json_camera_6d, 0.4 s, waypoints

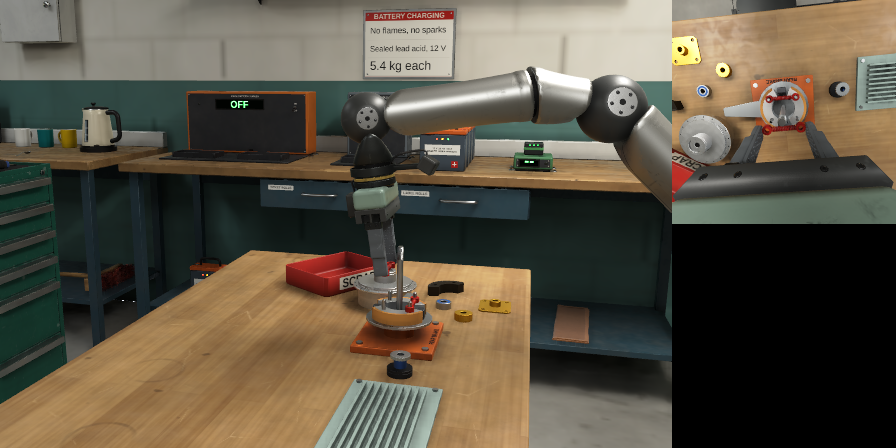R 76 59 1085, 14 98 16, -27 19 -94, 61. Camera 406, 0 -98 -21
{"arm": {"position": [0.076, 0.059, 1.085], "rotation": [0.953, -0.086, -0.289, -0.269, 0.194, -0.943], "gripper": 0.061}}

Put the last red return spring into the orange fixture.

{"arm": {"position": [0.077, 0.091, 1.092], "rotation": [0.954, -0.085, -0.289, -0.268, 0.194, -0.944], "gripper": 0.051}}
